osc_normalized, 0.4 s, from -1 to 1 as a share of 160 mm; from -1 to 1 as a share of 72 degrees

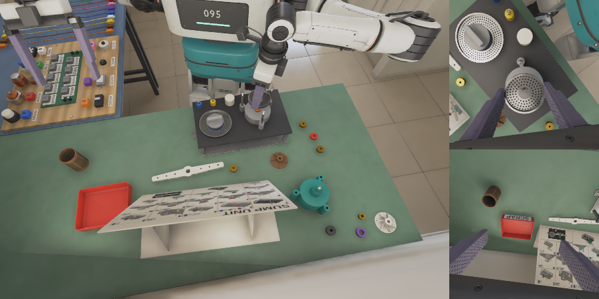R 418 -320 1124, 46 14 -88, -30 95 0, 128. L 277 164 971, -2 -9 -100, -99 17 0, 70. Base. Camera 769 166 1572, -43 -11 -90, -18 98 -3

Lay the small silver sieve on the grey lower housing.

[0.000, 0.000, 0.000, 0.000, 0.000, 0.000, -1.00, 0.002, 0.000, -0.039, 0.000, 0.000, 0.000, 0.08, 0.000, 0.000, 0.000]
